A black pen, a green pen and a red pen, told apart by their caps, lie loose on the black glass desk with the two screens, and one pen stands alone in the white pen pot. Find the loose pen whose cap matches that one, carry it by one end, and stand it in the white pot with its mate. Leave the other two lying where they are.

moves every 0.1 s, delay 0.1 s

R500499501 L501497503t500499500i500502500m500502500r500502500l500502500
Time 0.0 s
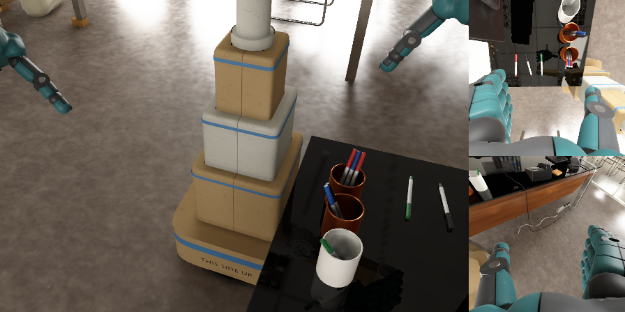C542 R390621425533564430415488449156t500404681i543593684m514593684r486593684l457593684e400581548 L596594419499600500407500536156t500597680i543407683m514407683r486407683l457407683e651499475

Lt500506496i500500499m500500499r500500499l500500499
Lt500491503i500508502m500508502r500508502l500508502
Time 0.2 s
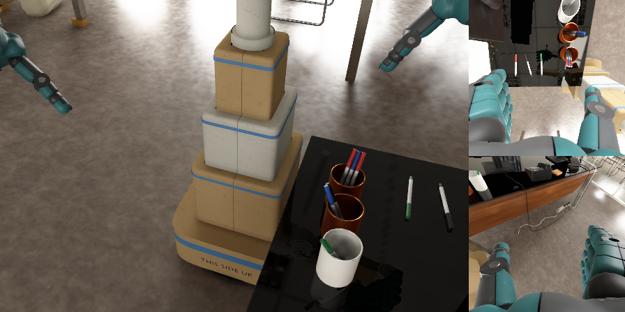C542 R390621425533564430415488449156t500404681i543593684m514593684r486593684l457593684e400581547 L596594419500600500407500536156t500596680i543408684m514408684r486408684l457408684e651499475

Lt500474509i500510503m500510503r500510503l500510503
Lt500474509i500510503m500510503r500510503l500510503
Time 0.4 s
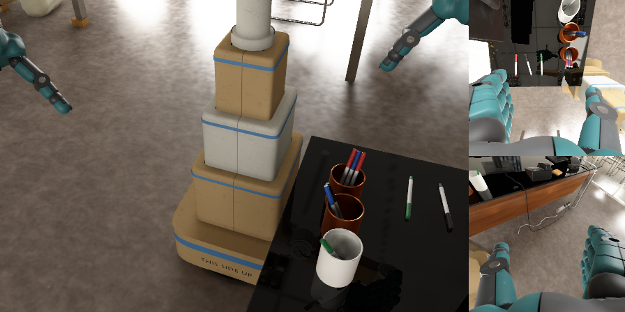C542 R390621425533564430415488449156t500404681i543593684m514593684r486593684l457593684e401581547 L596594419500600500407500536156t500595681i543411684m514411684r486411684l457411684e651500475

Lt500473507i500508502m500508502r500508502l500508502
Lt500473505i500506501m500506501r500506501l500506501
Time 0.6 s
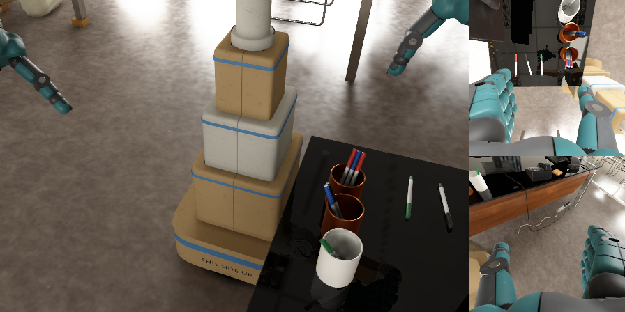C542 R390621425533564430415488449156t500404681i543593684m514593684r486593684l457593684e401581547 L596594419500600500407500536135t500578687i543417686m514417686r486417686l457417686e651500475

Lt500473503i500505500m500505500r500505500l500505500
Lt500473501i500505500m500505500r500505500l500505500
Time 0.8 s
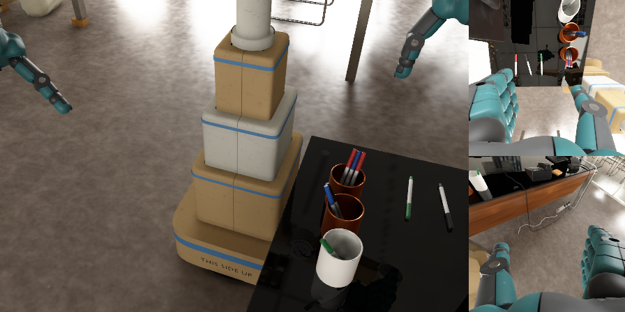C542 R390621425533564430415488449156t500404681i543593684m514593684r486593684l457593684e401581547 L596594419500600500407500536118t500564689i543421687m514421687r486421687l457421687e651500475

Lt500473500i500505500m500505500r500505500l500505500
Lt500473498i500506500m500506500r500506500l500506500
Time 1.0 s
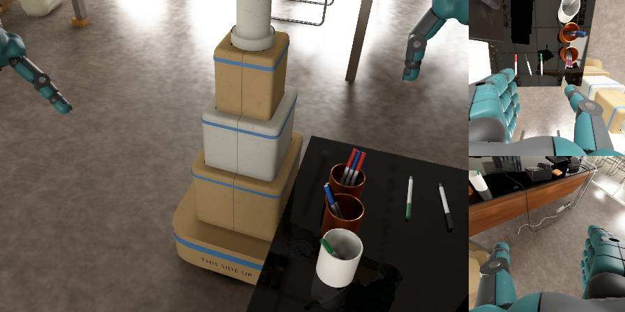C542 R390621425533564430415488449156t500404681i543593684m514593684r486593684l457593684e401581547 L596594419500600500407500536100t500550690i543424687m514424687r486424687l457424687e651500475

Lt500473496i500506500m500506500r500506500l500506500
Lt500474495i500506500m500506500r500506500l500506500
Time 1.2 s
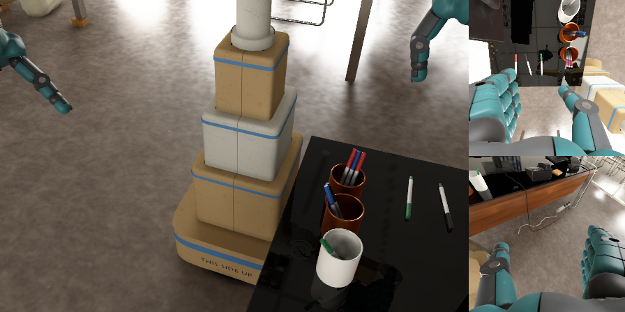C542 R390621425533564430415488449156t500404681i543593684m514593684r486593684l457593684e401581547 L596594419500600500407500536082t500536690i543428687m514428687r486428687l457428687e651500475

Lt500474493i500506500m500506500r500506500l500506500
Lt500478493i500505500m500505500r500505500l500505500
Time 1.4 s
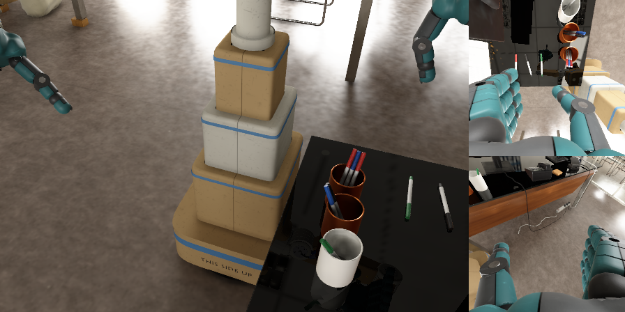C542 R390621425533564430415488449156t500404681i543593684m514593684r486593684l457593684e401581547 L596594419500600500407500536065t500522687i543431687m514431687r486431687l457431687e651500475

L502498503499499500500t500483492i500505499m500505499r500505499l500505499
L503503502497496501500t500487493i500505499m500505499r500505499l500505499
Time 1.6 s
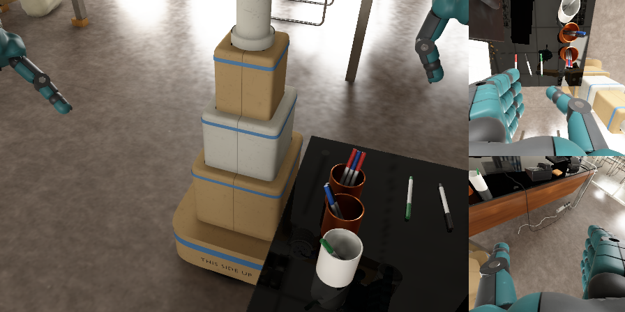C542 R390621425533564430415488449156t500404681i543593684m514593684r486593684l457593684e401581547 L596594419499600500407500536049t500509683i543434687m514434687r486434687l457434687e651500475

R499498502 L504509501496493503500t500490493i500505499m500505499r500505499l500505499
L506515500495490504500t500492493i500505499m500505499r500505499l500505499e492475497
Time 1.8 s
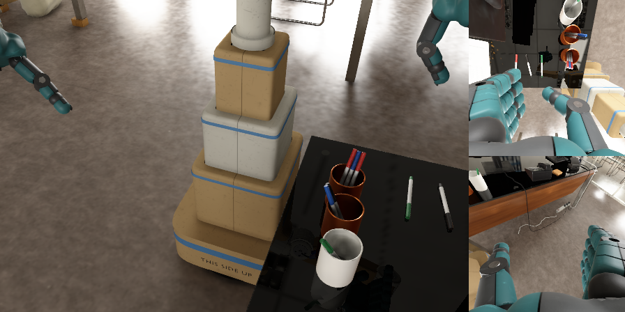C542 R390621425533564430415488449156t500404681i543593684m514593684r486593684l457593684e401581547 L597596419498600497405499532039t500502679i543438686m514438686r486438686l457438686e650496475

L506518498493488505500t500493493i500505499m500505499r500505499l500505499e493481496
L506519498493487506500t500493493i500505499m500505499r500505499l500505499e501499502
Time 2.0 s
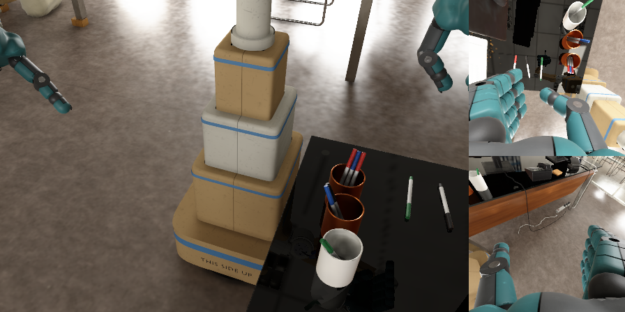C542 R390621425533564430415488449156t500404681i543593684m514593684r486593684l457593684e400581548 L598601418496600493403497524031t500498676i543441685m514441685r486441685l457441685e649491474

L506518498494488507500t500493493i500505499m500505499r500505499l500505499e511520512
L506517498495489508500t500494493i500505499m500505499r500505499l500505499e514529517
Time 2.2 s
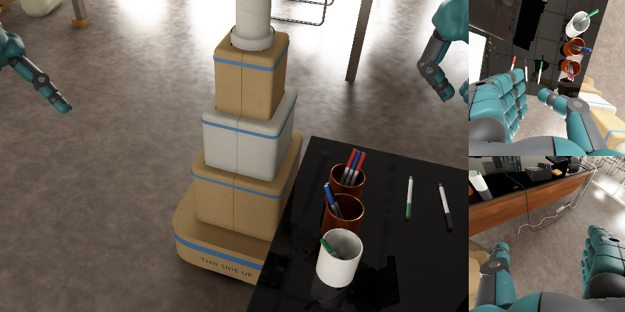C542 R390621425533564430415488449156t500404681i543593684m514593684r486593684l457593684e400581548 L599605417491599488401493515025t500494672i543444685m514444685r486444685l457444685e649490475

L506514499496491507500e512527516
R500499501 L504506501497495503500e507517510
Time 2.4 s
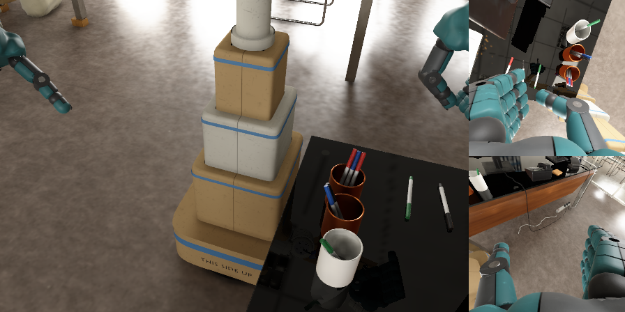C542 R390620425533564430415488449156t500404681i543593684m514593684r486593684l457593684e400581548 L600610416486598484401487507019t500491668i543446684m514446684r486446684l457446684e651496478

Le503508504
hold
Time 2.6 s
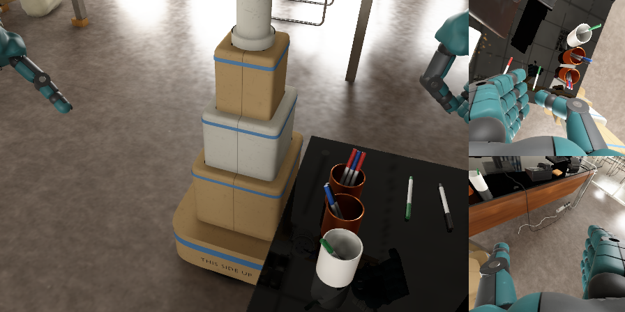C542 R390620425533564430415488449156t500404681i543593684m514593684r486593684l457593684e400581548 L601611415485597482401486505017t500490667i543447684m514447684r486447684l457447684e653499480

L499497502500500500500
hold
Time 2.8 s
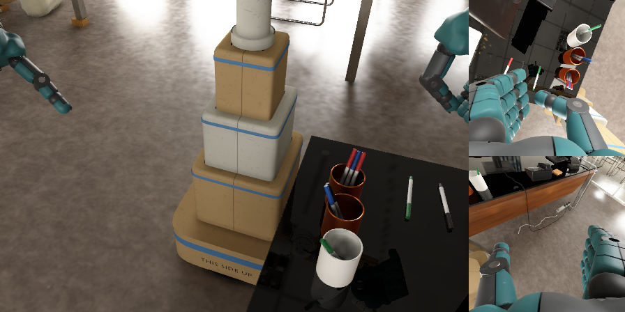C542 R390621425533564430415488449156t500404681i543593684m514593684r486593684l457593684e400581547 L600611415485597482401486505016t500489666i543447684m514447684r486447684l457447684e653499480

L501497503
hold
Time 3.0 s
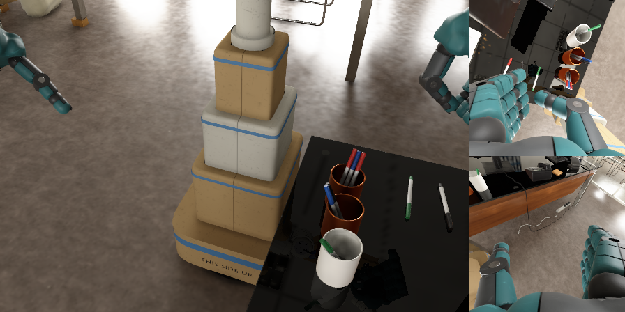C542 R390621425533564430415488449156t500404681i543593684m514593684r486593684l457593684e400581547 L600611415485597482401486505016t500489666i543447684m514447684r486447684l457447684e653500481

hold
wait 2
L500497503500499501500
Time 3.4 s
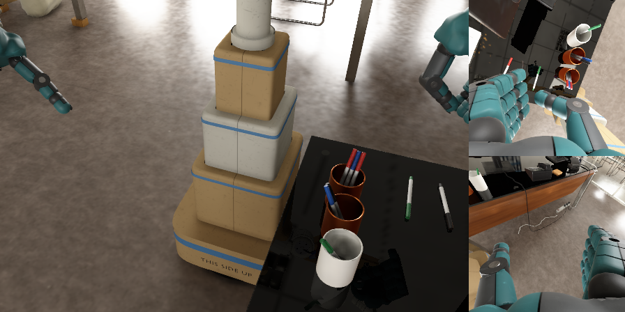C542 R390621425533564430415488449156t500404681i543593684m514593684r486593684l457593684e401581547 L600611415485597482401486505016t500489666i543447684m514447684r486447684l457447684e653500481

L498498504500497502500
L494500506501494505500
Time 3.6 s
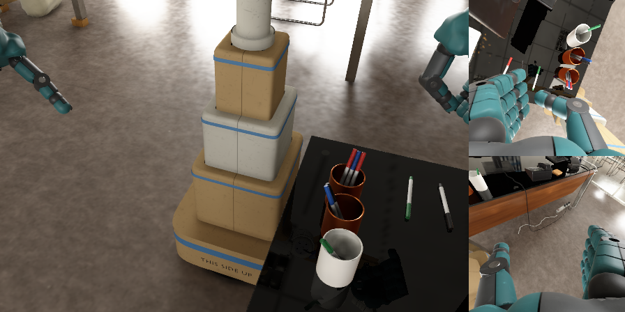C542 R390621425533564430415488449156t500404681i543593684m514593684r486593684l457593684e401581547 L600611415485597482401485504016t500489666i543447684m514447684r486447684l457447684e653499480

L489502508503489509500
L485504510504484513500
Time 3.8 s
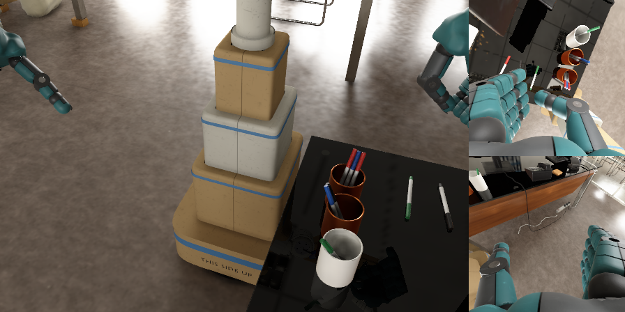C542 R390621425533564430415488449156t500404681i543593684m514593684r486593684l457593684e401581547 L599612416482597482402482500016t500489666i543447684m514447684r486447684l457447684e653500481

L481504510505480516500
L478504510507476520500
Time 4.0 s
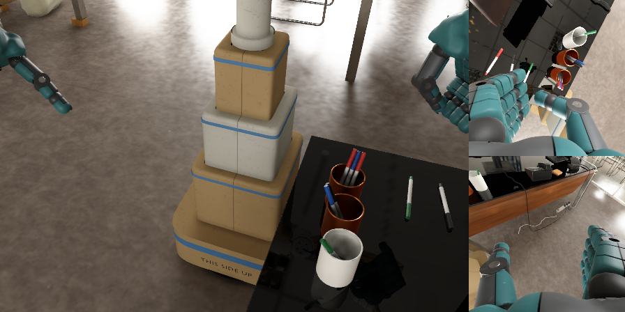C542 R390621425533564430415488449156t500404681i543593684m514593684r486593684l457593684e401581547 L595613418475595483405472487016t500489666i543447684m514447684r486447684l457447684e655504484

L475503509509471523500
L474501507510468525500
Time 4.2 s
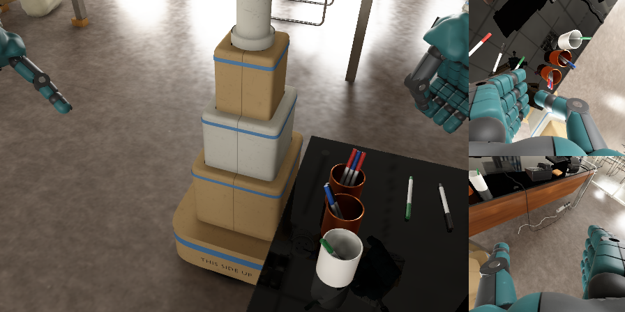C542 R390621425533564430415488449156t500404681i543593684m514593684r486593684l457593684e401581547 L590615420464592482414460468016t500489666i543447684m514447684r486447684l457447684e656509487

L474499504512465527500
L476497500515461530500
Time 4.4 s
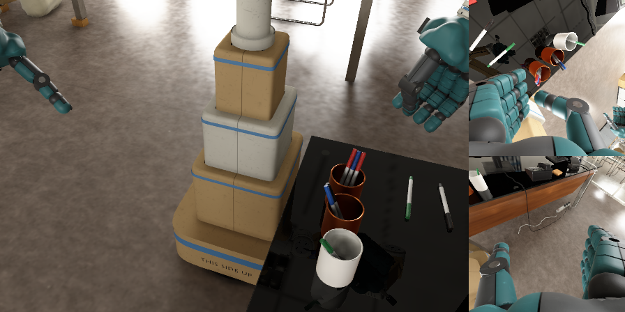C542 R390621425533564430415488449156t500404681i543593684m514593684r486593684l457593684e400581547 L584616421452585479434449445016t500489666i543447684m514447684r486447684l457447684e657515492

L481496496517459532500
L487495493518457533500
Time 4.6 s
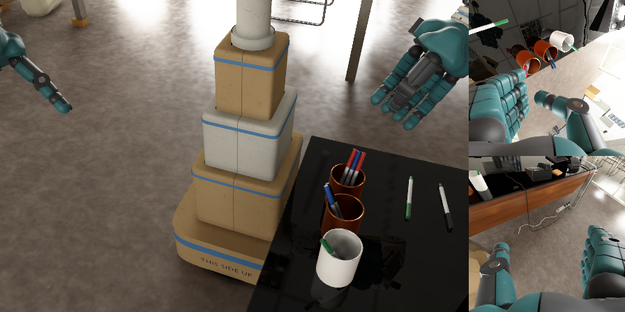C542 R390621425533564430415488449156t500404681i543593684m514593684r486593684l457593684e400581547 L579615420441576472466445424016t500489666i543447684m514447684r486447684l457447684e658523498

L494496491520456535500
L502499490522455537500
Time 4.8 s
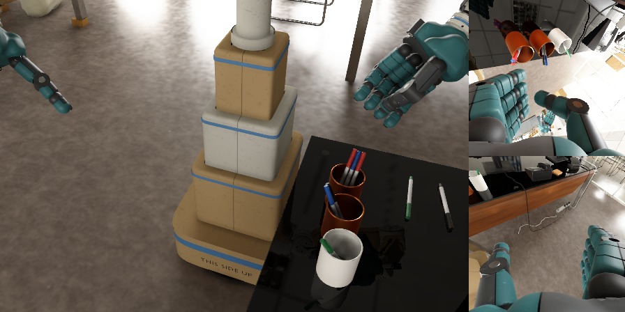C542 R390621425533564430415488449156t500404681i543593684m514593684r486593684l457593684e401581547 L575614418434564461507453412016t500489666i543447684m514447684r486447684l457447684e657531505

L511503490523454538500
L518507492523455538500
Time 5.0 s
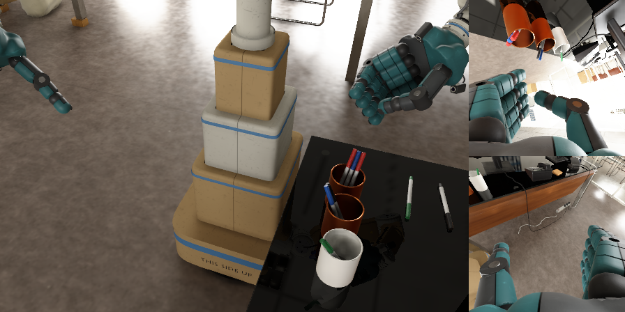C542 R390621425533564430415488449156t500404681i543593684m514593684r486593684l457593684e401581547 L576614416433553448548477415016t500489666i543447684m514447684r486447684l457447684e655539514

L524513497523455538500
L528519502523456538500
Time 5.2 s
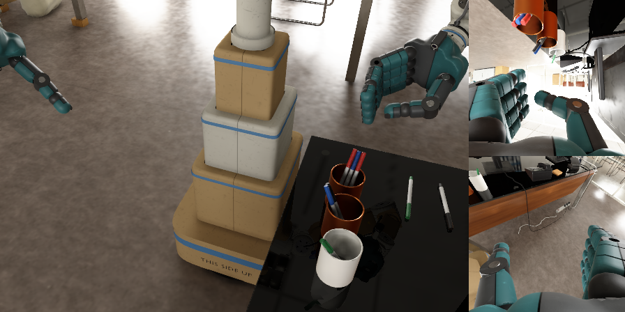C542 R390621425533564430415488449156t500404681i543593684m514593684r486593684l457593684e401581547 L580616413440545434577510437016t500489666i543447684m514447684r486447684l457447684e652547522

L530525507522457538500
L530530514521459537500
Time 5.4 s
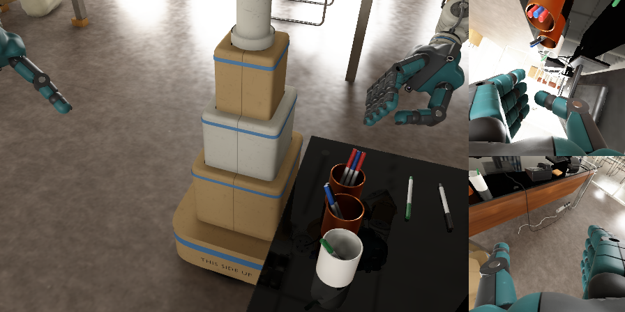C542 R390621425533564430415488449156t500404681i543593684m514593684r486593684l457593684e401581547 L586620413452541423585544470016t500489666i543447684m514447684r486447684l457447684e647554531

L527533520520461536500
L524535525519463534500
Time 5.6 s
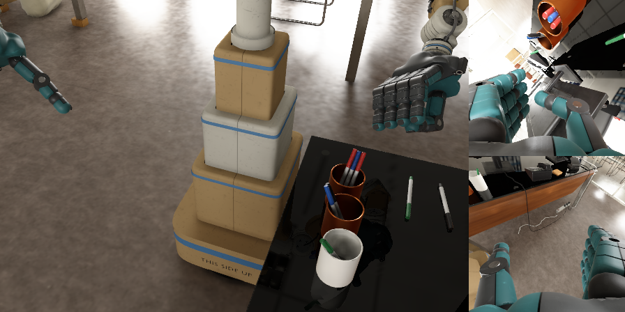C542 R390621425533564430415488449156t500404681i543593684m514593684r486593684l457593684e401581547 L592628415466543416572569506016t500489666i543447684m514447684r486447684l457447684e640560539

L519535528517466531500
L514534530515469528500
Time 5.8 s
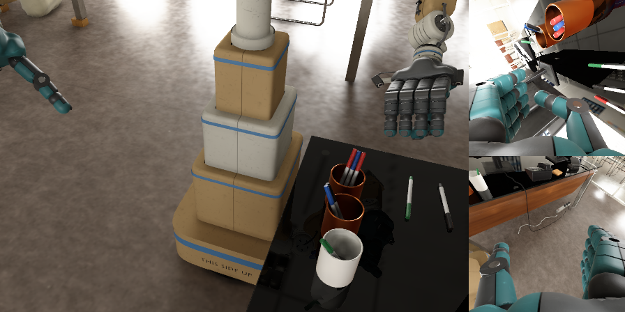C542 R390621425533564430415488449156t500404681i543593684m514593684r486593684l457593684e401581547 L598636420478548415544583535016t500489666i543447684m514447684r486447684l457447684e634564546

L509531530514472526500
L505528528513476522500
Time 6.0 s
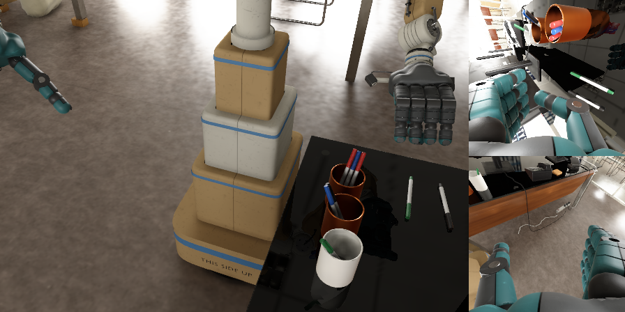C542 R390621425533564430415488449156t500404681i543593684m514593684r486593684l457593684e401581547 L601644427488554416514584552016t500489666i543447684m514447684r486447684l457447684e628567551

L502524525511480518500
L500519521508483515500
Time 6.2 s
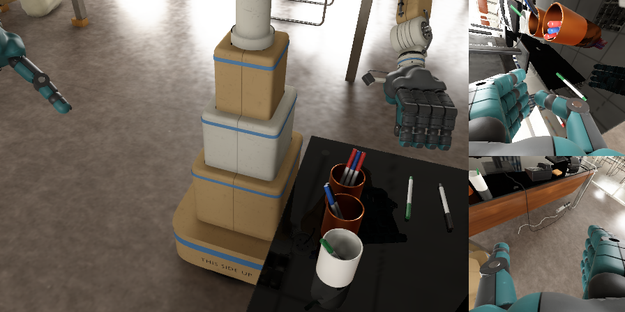C542 R390621425533564430415488449156t500404681i543593684m514593684r486593684l457593684e401581547 L602651433494560420489579560016t500489666i543447684m514447684r486447684l457447684e623569555

L499514517506487512500
L499509511504492508500
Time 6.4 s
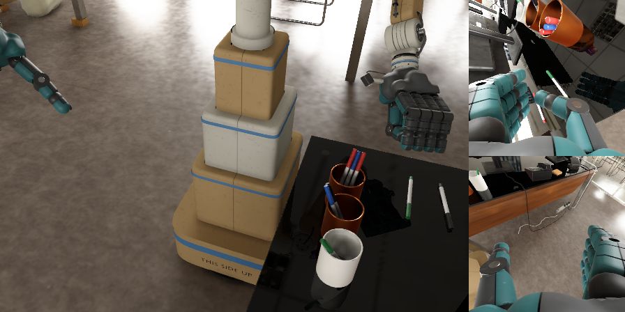C542 R390621425533564430415488449156t500404681i543593684m514593684r486593684l457593684e401581547 L602656438497564424471573562016t500489666i543447684m514447684r486447684l457447684e619570558

L500503506502497503500
L500500502
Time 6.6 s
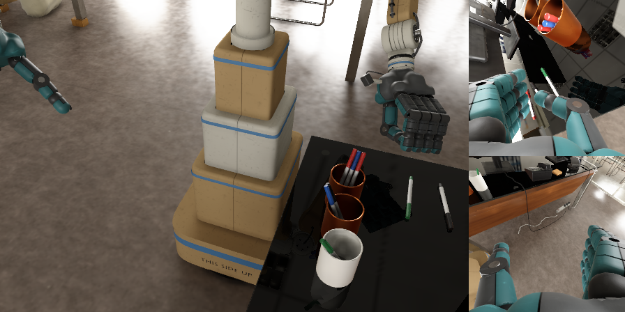C542 R390621425533564430415488449156t500404681i543593684m514593684r486593684l457593684e401581547 L601658441498567425462568562016t500489666i543447684m514447684r486447684l457447684e617571559

hold
L501499500500500500500
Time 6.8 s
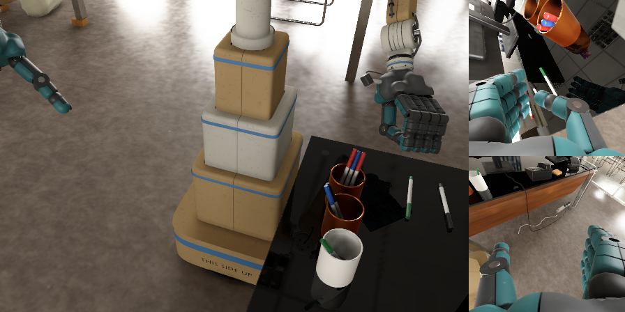C542 R390621425533564430415488449156t500404681i543593684m514593684r486593684l457593684e401581547 L601658441498567426461568562016t500489666i543447684m514447684r486447684l457447684e617571560

hold
L500499500501498500500
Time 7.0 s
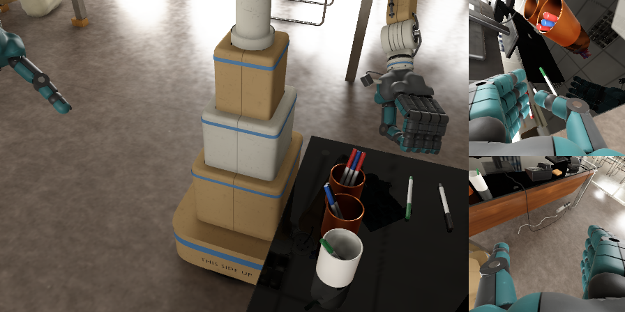C542 R390621425533564430415488449156t500404681i543593684m514593684r486593684l457593684e401581547 L601659441498567426461568562016t500489666i543447684m514447684r486447684l457447684e617571559

L497501498504494500500
L496503496506490500500
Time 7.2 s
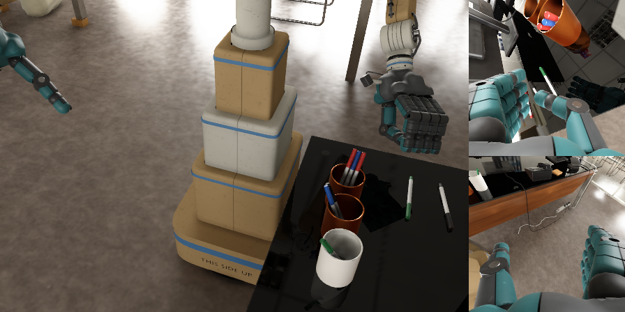C542 R390621425533564430415488449156t500404681i543593684m514593684r486593684l457593684e401581547 L601659441500568427459567562016t500489666i543447684m514447684r486447684l457447684e616571559

L496503496507486500500
L496502497508484500500
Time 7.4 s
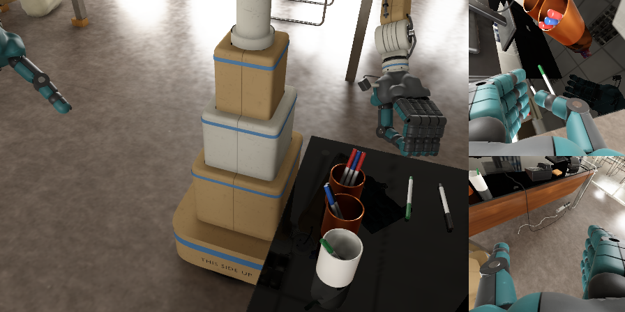C542 R390621425533564430415488449156t500404681i543593684m514593684r486593684l457593684e401581547 L600660440506572431454564562016t500489666i543447684m514447684r486447684l457447684e613574558

L497501497509484500500
L497501497509484500500
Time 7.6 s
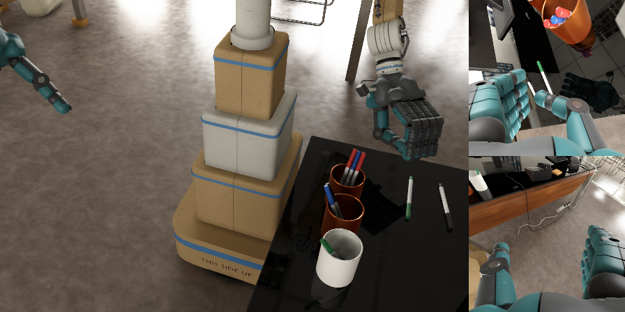C542 R389621425533564430415488449156t500404681i543593684m514593684r486593684l457593684e401581547 L599660440512575435448561560016t500489666i543447684m514447684r486447684l457447684e609578557

L498501497509484499500
L498501496509483499500
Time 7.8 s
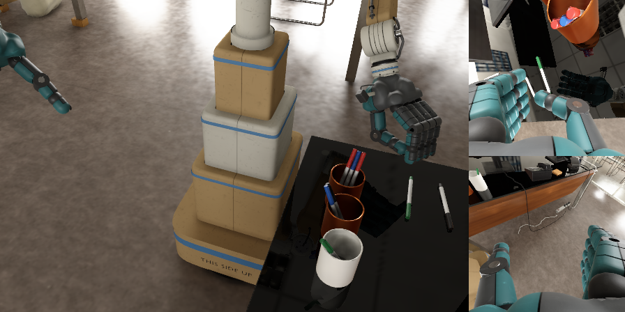C542 R390621425533564430415488449156t500404681i543593684m514593684r486593684l457593684e401581547 L599661439522580444439555556016t500489666i543447684m514447684r486447684l457447684e605582553

L498502496508483499500
L498502497508484500500
